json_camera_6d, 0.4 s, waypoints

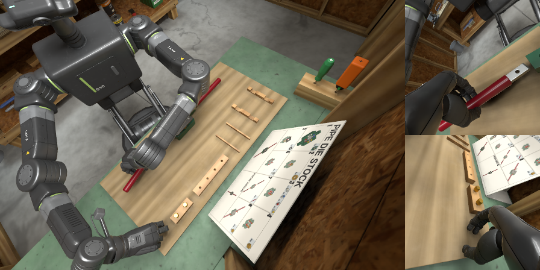R -165 332 658, 10 40 91, 94 -35 5, 29, tips 15 25 125, 24 69 126, 6 69 125, -10 40 66, -22 39 59. L -229 119 725, 2 59 81, 89 36 -29, 16, tips 15 -31 124, 20 -62 126, 4 -62 125, -13 -62 122, -28 -59 109. Base. Camera 742, -10 -40 -91
{"right": {"position": [-0.165, 0.332, 0.658], "rotation": [-0.337, -0.846, 0.413, 0.936, -0.348, 0.051], "gripper": 0.029, "thumb": [0.015, 0.025, 0.125], "index": [0.024, 0.069, 0.126], "middle": [0.006, 0.069, 0.125], "ring": [-0.010, 0.040, 0.066], "little": [-0.022, 0.039, 0.059]}, "left": {"position": [-0.229, 0.119, 0.725], "rotation": [0.456, -0.726, 0.514, 0.889, 0.357, -0.286], "gripper": 0.016, "thumb": [0.015, -0.031, 0.124], "index": [0.020, -0.062, 0.126], "middle": [0.004, -0.062, 0.125], "ring": [-0.013, -0.062, 0.122], "little": [-0.028, -0.059, 0.109]}, "base": [0.000, 0.000, 0.000]}

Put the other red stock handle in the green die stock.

{"right": {"position": [-0.166, 0.334, 0.661], "rotation": [-0.335, -0.845, 0.416, 0.937, -0.345, 0.054], "gripper": 0.031, "thumb": [0.014, 0.023, 0.125], "index": [0.024, 0.069, 0.126], "middle": [0.006, 0.069, 0.126], "ring": [-0.010, 0.040, 0.065], "little": [-0.021, 0.039, 0.059]}, "left": {"position": [-0.224, 0.108, 0.720], "rotation": [0.447, -0.685, 0.575, 0.895, 0.335, -0.297], "gripper": 0.002, "thumb": [0.014, -0.050, 0.117], "index": [0.020, -0.050, 0.122], "middle": [0.004, -0.058, 0.124], "ring": [-0.012, -0.060, 0.122], "little": [-0.027, -0.059, 0.109]}, "base": [0.000, 0.000, 0.000]}
